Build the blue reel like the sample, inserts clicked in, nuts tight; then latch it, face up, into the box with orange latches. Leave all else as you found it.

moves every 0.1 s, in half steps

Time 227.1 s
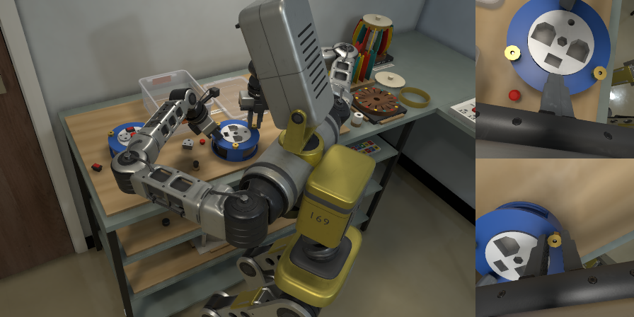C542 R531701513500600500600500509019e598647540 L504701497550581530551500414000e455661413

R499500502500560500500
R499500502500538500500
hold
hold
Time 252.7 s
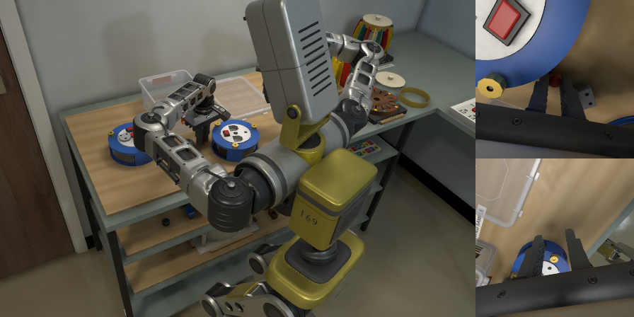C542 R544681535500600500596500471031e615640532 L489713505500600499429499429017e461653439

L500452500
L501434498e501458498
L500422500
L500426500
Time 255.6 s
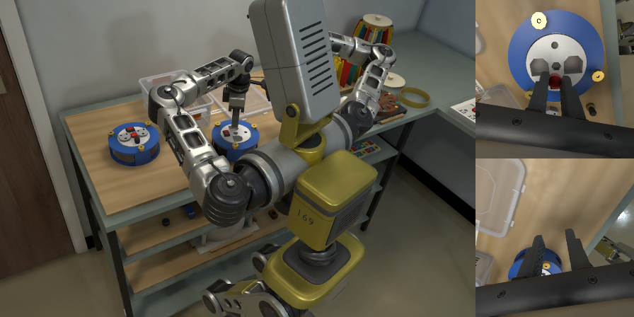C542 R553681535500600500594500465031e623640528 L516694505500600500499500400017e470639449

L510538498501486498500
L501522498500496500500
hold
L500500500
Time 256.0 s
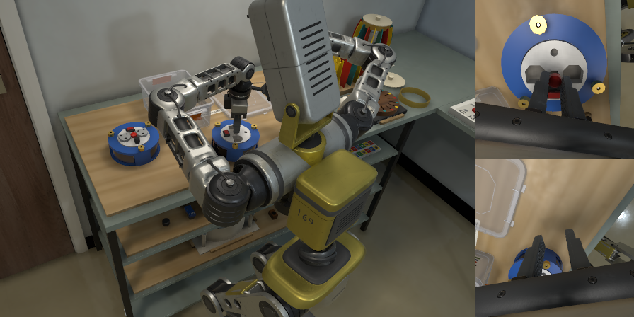C542 R553681535500600500594500465031e623640528 L516698504500600500503500400017e470642450

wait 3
L500502500500502500500
L500508500500504500500
L498512499500504500500
L498512499
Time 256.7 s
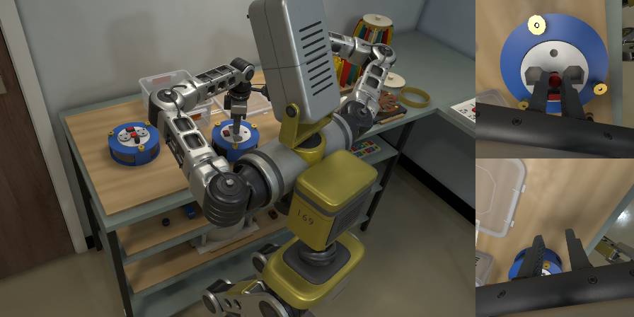C542 R553681535500600500594500465031e623640528 L516699504500600500500500400017e469643450

L499512502
L499512502
L500510500
hold
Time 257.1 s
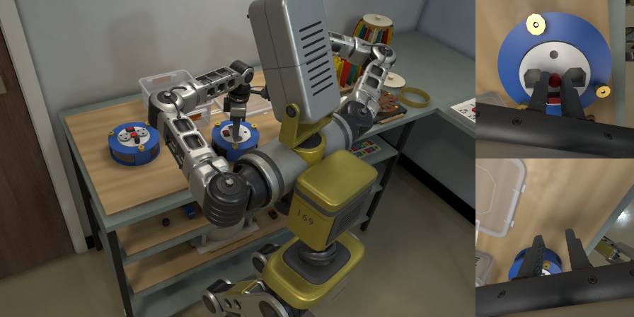C542 R553681535500600500594500465031e623640528 L516701505500600500500500400017e469644450

hold
L500508500
L500510500
L500512500
L500514500
L500518500
hold
L500520500
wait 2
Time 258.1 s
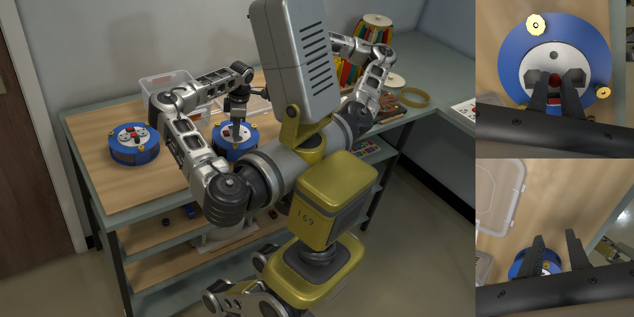C542 R553681535500600500594500465031e623640528 L516701505500600500500500400017e469644450

hold
L500514500
L500508500
L500504500
L500500500
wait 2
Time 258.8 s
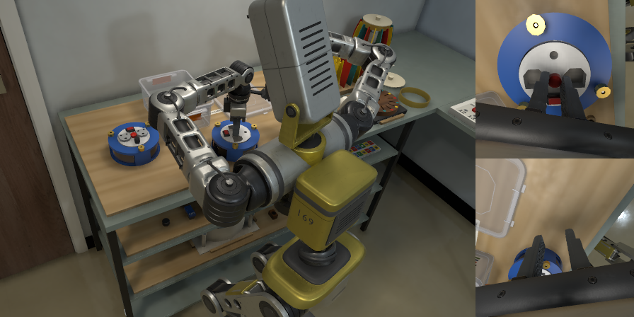C542 R553681535500600500593500465031e623640528 L516701505500600500500500400017e469644450

L500500500500502500510
L500500500500502500509
L500500500500500500500
hold
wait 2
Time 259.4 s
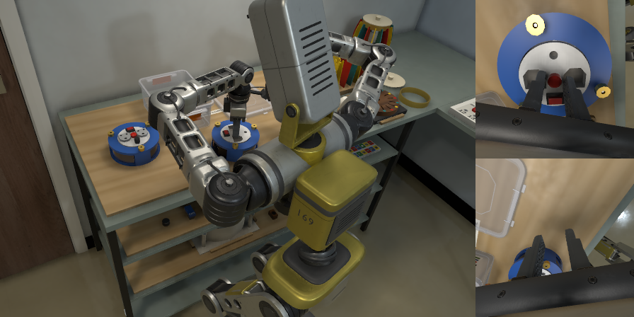C542 R553681535500600500594500465031e623640528 L516701505500600500500500400026e469644450

L500486500500500500503
L495470496500498500500e497478495
L480458481503486497500
L459460461506470492500
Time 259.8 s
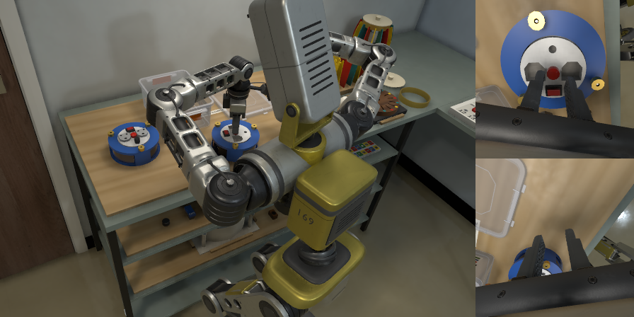C542 R553681536500600500593500465031e623640528 L514696503500600501504501400029e467641448

L438480441509454486500
L423504426511442483500e397506399
L417518418509438479500
L419520420508438478500
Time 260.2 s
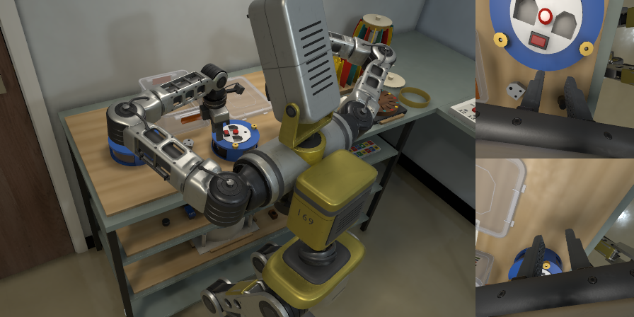C542 R553681535500600500594500465031e623640528 L499695488510599511542505410029e447642427

L425524428505444478500
L436526439502454481500
L461530462499472489500
L486530486
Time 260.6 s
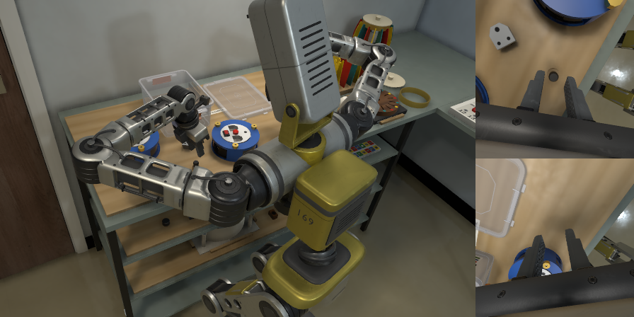C542 R553681535500600500594500465031e623640528 L486700475518597518570500429029e436648406

L498520499500498500500
hold
hold
hold
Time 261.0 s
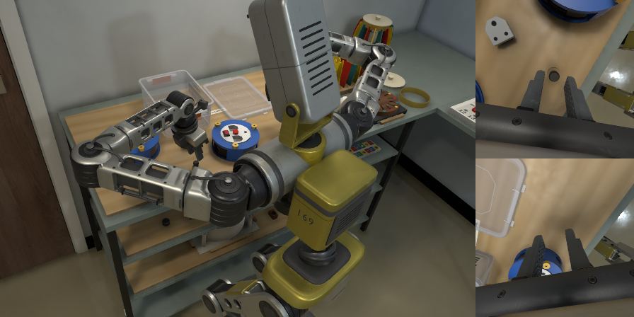C542 R553681535500600500593500465031e623640528 L486703475518597519571500430029e436650405

L500510500e500496500
L500520500
L500528500
L500534500
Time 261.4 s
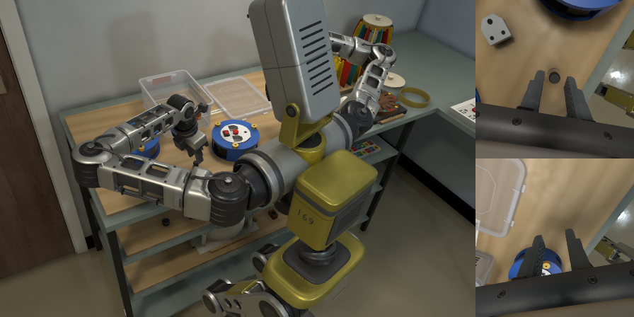C542 R553681535500600500594500465031e623640528 L486706475518597519571500429029e436650405

L500532500
L500524500
L500512500
hold
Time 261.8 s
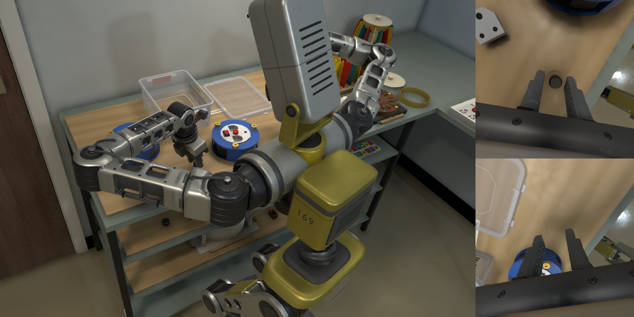C542 R553681535500600500594500465031e623640528 L486711475518597519571500429029e436653405

L500500500
hold
L500500500500500500471
hold
hold
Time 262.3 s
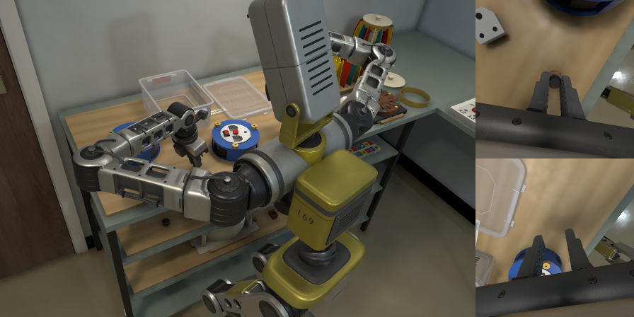C542 R553681535500600500593500465031e623640528 L486711475518597519571500429016e436653405

hold
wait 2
L500486500
L502468501
L511440509
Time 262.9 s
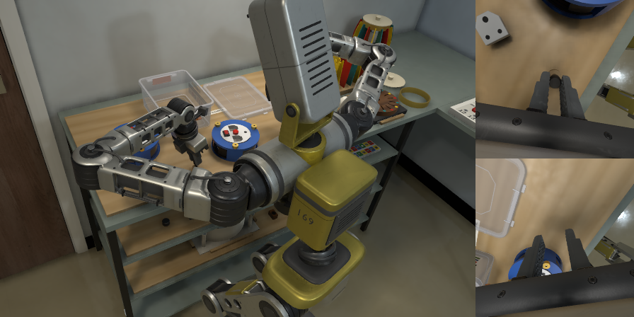C542 R553681535500600500593500465031e623640528 L486707475518597519571500429016e436652405

L525422520
L551428542498496499500e526458566
L577446564498494499500e540458590
L592462574500494500500
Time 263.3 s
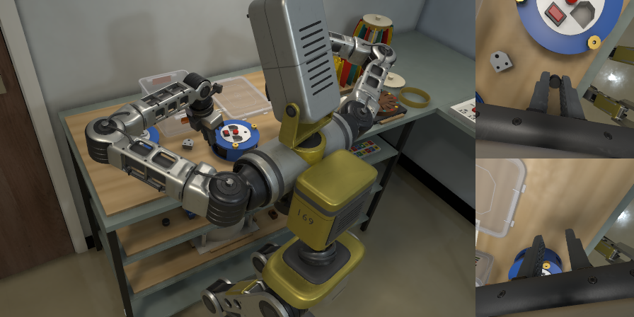C542 R553681535500600500594500465031e623640528 L499693486518597518573499431016e441643418

L595470576502494501500
L594472578500494500500
L592478576501494498500
L579502565e570496569
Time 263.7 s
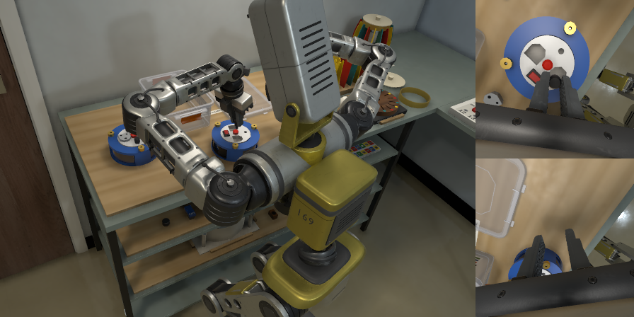C542 R553681535500600500593500465031e623640528 L519688502517597519576499435016e457639439

L560528550503496500500e554504547
L531538528
L510536510
L500520500
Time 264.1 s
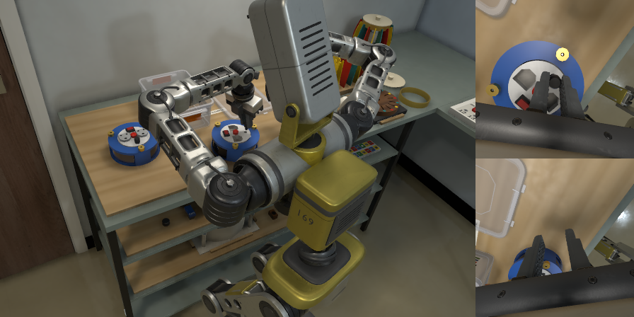C542 R553681535500600500594500465031e623640528 L525695507517597520577500436016e464641446

hold
hold
L500500500
L500502500
L500506500
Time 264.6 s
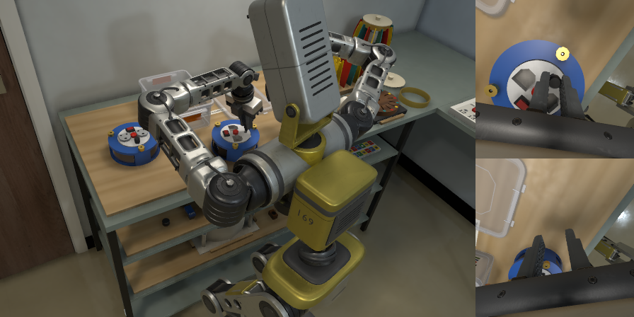C542 R553681535500600500594500465031e623640528 L525695507517597520577500436016e464642446

L497510500
L497510500
L500510500
L500512500
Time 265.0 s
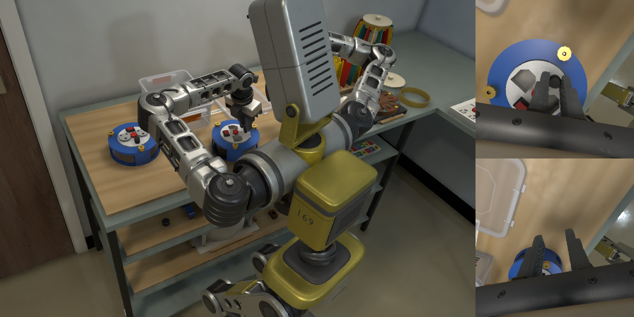C542 R553681535500600500594500465031e623640528 L525698507517597520577500436016e464643446

L500512500
L500512500
L500512500
L500508500
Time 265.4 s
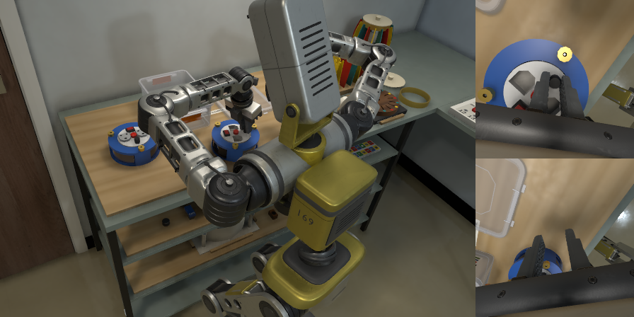C542 R553681535500600500593500465031e623640528 L525700507517596520576500436016e464644446

L498506499
hold
hold
L498508499
L498510499
L498514499
L498516499
L498518499
L498520499
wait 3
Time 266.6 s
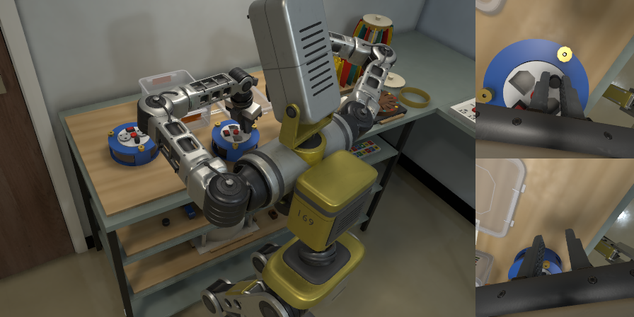C542 R553681535500600500594500465031e623640528 L525700507517596521576500436016e463645446

L498524499
L498528499
L498530499
L497532497
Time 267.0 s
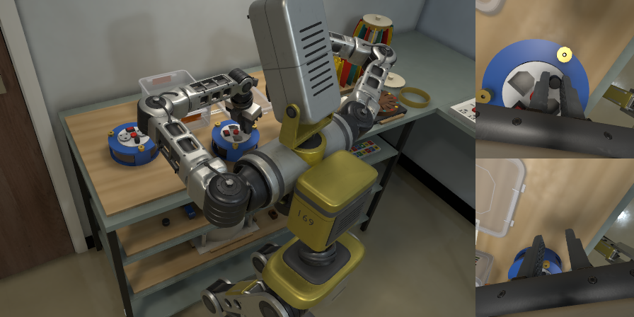C542 R553681535500600500593500465031e623640528 L525700507518596522576501436016e463645446

hold
L497530497
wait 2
L496520499
L497514497
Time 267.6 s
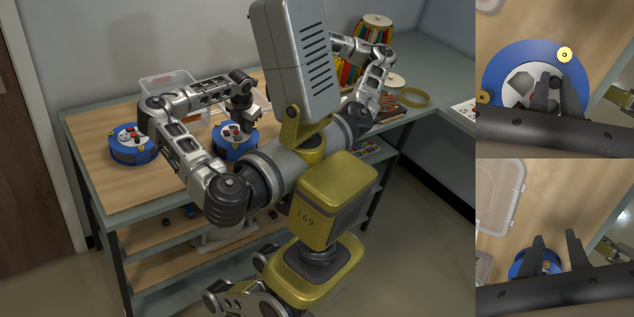C542 R553681535500600500593500465031e623640528 L525701507518596522576500436016e463645446

L497508497
L497502497
L497500500
hold
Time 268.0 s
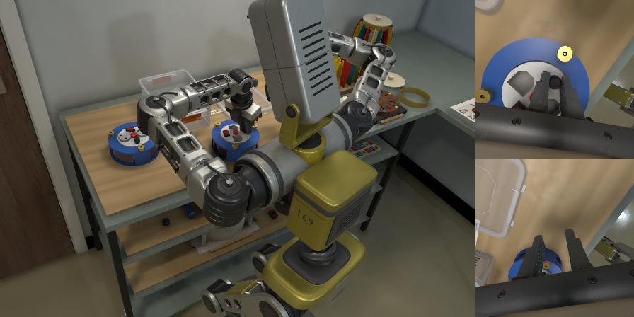C542 R553681535500600500594500465031e623641528 L525701507517596520576500435016e463645446

hold
hold
L498500499499500502510
L498500499499500502509
hold
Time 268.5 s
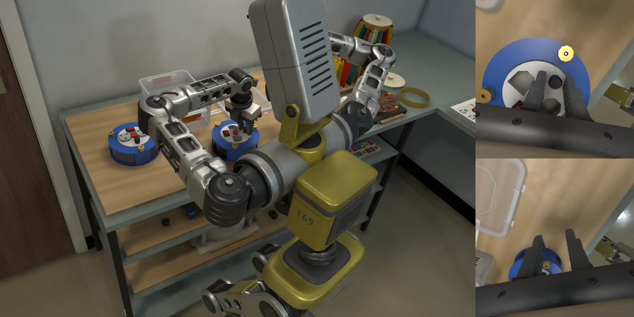C542 R553681535500600500594500465031e623640528 L524701507517597520577500436025e464645446

hold
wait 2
R508506509500492500515 L500486500
R519514521500480500500 L497470497500498500500
R535524539500464500500 L483454483498494499500
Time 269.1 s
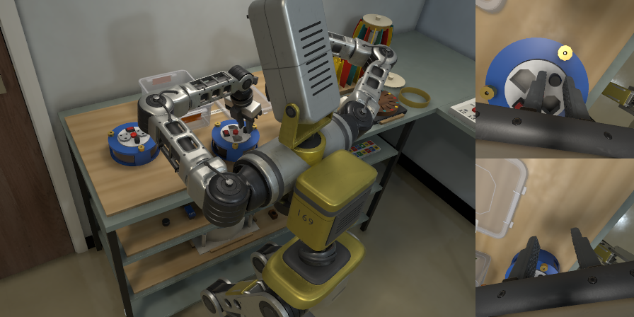C542 R554682538500600500596500471046e624642527 L524698507516597520577500436025e463644446

R549532554500450500500 L461446465497490500500e465462464
R559538564500440500500 L433458442494482501500
R563542568500434500500 L416476426490478500500
R564542571500432500500 L406488419489476501500
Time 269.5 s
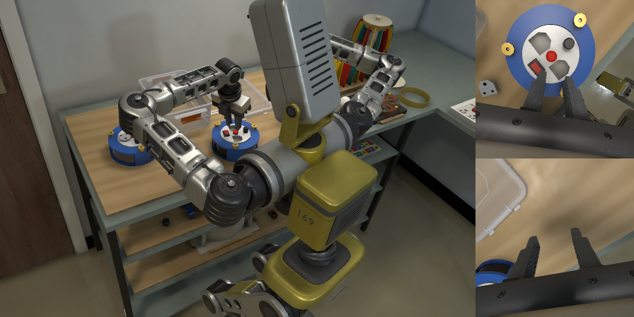C542 R566690551500600499599500512046e632647523 L512689495514597518584498446025e453638434

R564542571500432500500 L404490418489474501500
R564542571502432501500 L405490417489474501500e446490406
R562542569502432501500 L404490415487474503500
R560538565503436500500 L404490415489474504500
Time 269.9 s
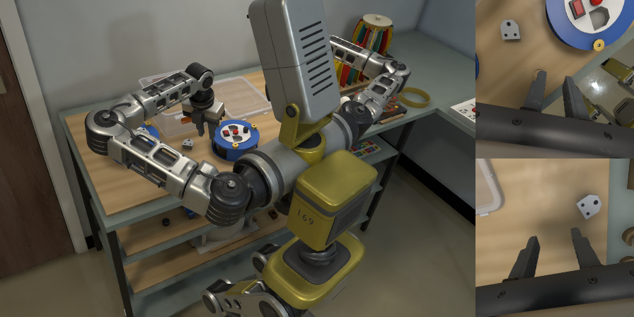C542 R580699566500600499581501558046e636650521 L491686478510599513593495463025e441636414

R554536560501442498500 L405490417490474502500
R540526546500456500500 L405490417490474502500
R525518529500470500500 L405490417491474505500e484502394
R511508512 L404490415491474505500e493502396
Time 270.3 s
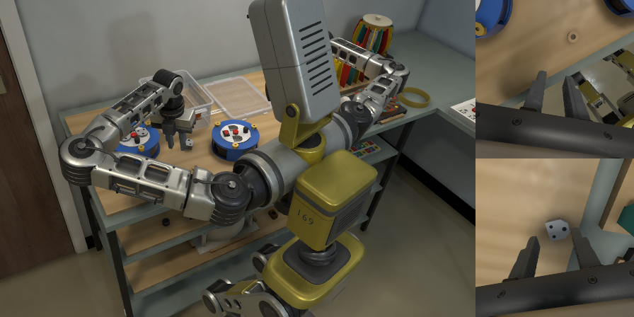C542 R589705576500600499558501581046e635651521 L471684460506599508598495482025e435638392

R503502503 L404490415491474505500e500506399
L405490417492474504500
L406490419492476504500
L413490426492478504500
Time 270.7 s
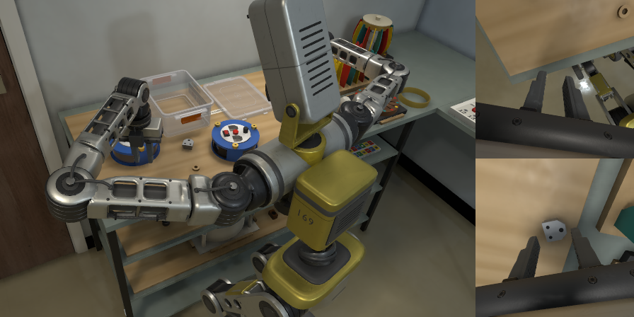C542 R589705576500600500557500582046e635651521 L451682442503600504600497500025e436640371

L424492435493480505500
L444494451495484506500
L463496469496490505500
L483498486
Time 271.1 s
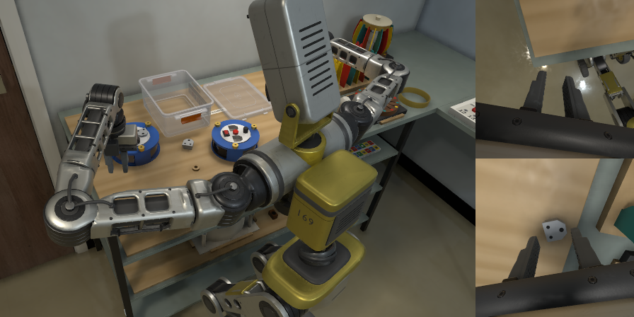C542 R589705576500600500557500582046e635651521 L439680431500600500599500512025e439643361

L494498495500498500500
hold
hold
R502514501
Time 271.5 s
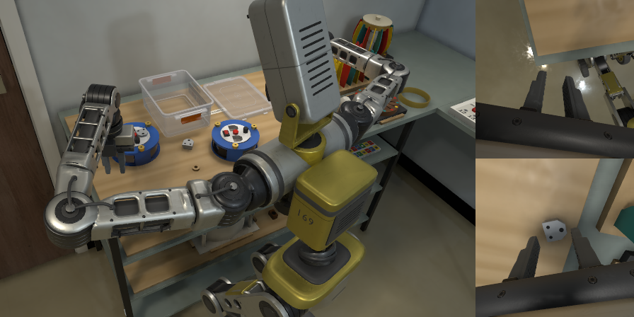C542 R589705576500600500557500582046e635651521 L438680431500600500599500513025e439643361

R502530501
R502536501
R500532500
R501518498
